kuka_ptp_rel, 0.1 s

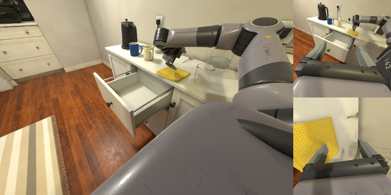R joints 133 63 -134 96 -120 105 19, 437 -570 881, 0 -79 -61, 2 -61 79, 94. L joints 67 54 -30 137 -89 53 16, 353 82 1024, 40 -89 -22, -91 -41 -3, 94. Torso joints 163. Camera 122 -55 1095, 57 -49 -66, -65 -76 0

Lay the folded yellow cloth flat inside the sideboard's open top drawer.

R: PTP_REL {A1 -1.31, A2 0.43, A3 0.95, A4 -0.01, A5 -0.66, A6 -0.09, A7 0.15}
L: PTP_REL {A1 0.15, A2 -0.14, A3 -0.11, A4 -0.06, A5 -0.09, A6 0.10, A7 0.09}
